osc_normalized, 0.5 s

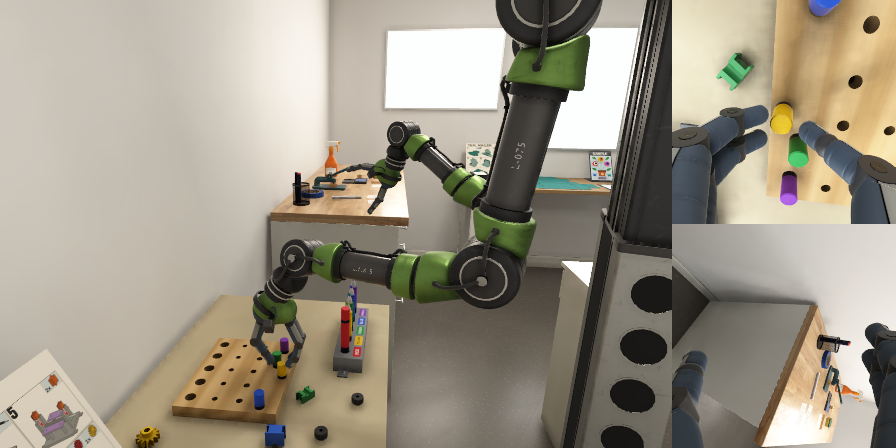R 569 -374 320, 80 -25 -54, 52 -16 84, 126, tips 0 -75 146, 12 74 147, -12 74 147. L 515 214 70, -6 -2 -100, 95 31 -6, 25, tips 0 21 146, 12 -21 147, -12 -21 147. Base. Camera 73 888 594, 40 -87 -28, -91 -42 0

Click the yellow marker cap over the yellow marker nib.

[0.000, 0.000, 0.000, 0.000, 0.000, 0.000, -1.00, 0.000, 0.000, 0.000, 0.000, 0.000, 0.000, 0.000, 0.000, 0.000, 0.000, -0.005, -0.092, 0.000, 0.000, 0.000, 1.00, 0.000, -0.096, -0.045, 0.000, 0.060, -0.029, 0.000, 0.070, -0.032, 0.000, 0.000, 0.000]
